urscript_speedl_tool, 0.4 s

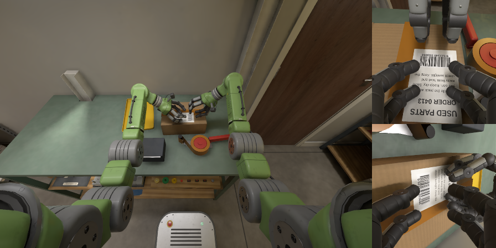R 45 564 527, -67 74 -3, -74 -67 -3, 34, tips 19 -25 147, 18 25 147, -18 25 147, -18 -25 147. L -23 586 526, 77 64 3, 4 0 -100, 35, tips 18 25 147, 18 -26 147, -18 -26 146, -18 25 146. Base. Head 0 52. Camera 1579, 0 79 61, 100 0 0

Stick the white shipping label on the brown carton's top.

speedl(in_tool([-0.004, 0.033, 0.042, 0.00, 0.00, 0.00]), a=5) # right
rq_move(187) # right
set_thumb([0.000, 0.000, 0.000]) # right
set_index([0.000, 0.000, 0.000]) # right
set_middle([0.000, 0.000, 0.000]) # right
set_ring([0.000, 0.000, 0.000]) # right
speedl(in_tool([0.013, -0.003, -0.046, 0.00, 0.00, 0.00]), a=5) # left
rq_move(184) # left
set_thumb([0.000, 0.000, 0.000]) # left
set_index([0.000, 0.000, 0.000]) # left
set_middle([0.000, 0.000, 0.000]) # left
set_ring([0.000, 0.000, 0.000]) # left
set_base([0.000, 0.000, 0.000])
set_head([0.00, 0.00])
